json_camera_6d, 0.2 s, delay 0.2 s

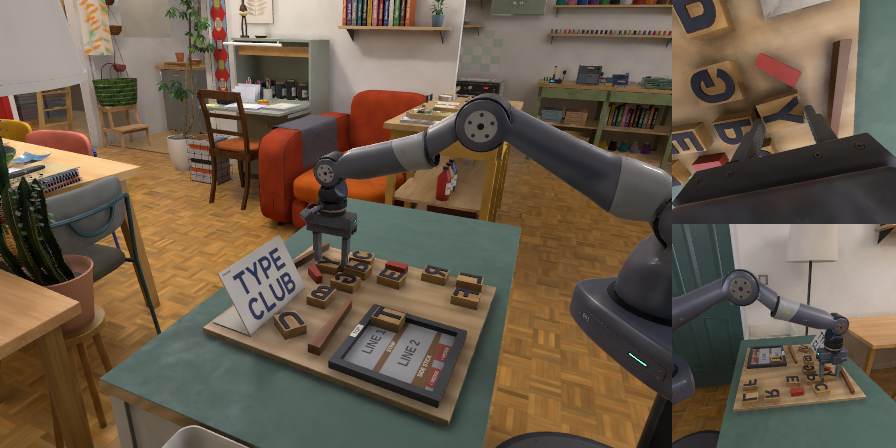R -12 83 1086, -2 92 39, -92 -17 35, 59. Base. Camera 540, 2 -92 -39
{"arm": {"position": [-0.012, 0.083, 1.086], "rotation": [-0.390, 0.351, -0.851, -0.921, -0.170, 0.352], "gripper": 0.059}, "base": [0.000, 0.000, 0.000]}

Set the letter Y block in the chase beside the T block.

{"arm": {"position": [-0.012, 0.085, 1.087], "rotation": [-0.382, 0.352, -0.854, -0.924, -0.166, 0.345], "gripper": 0.048}, "base": [0.000, 0.000, 0.000]}
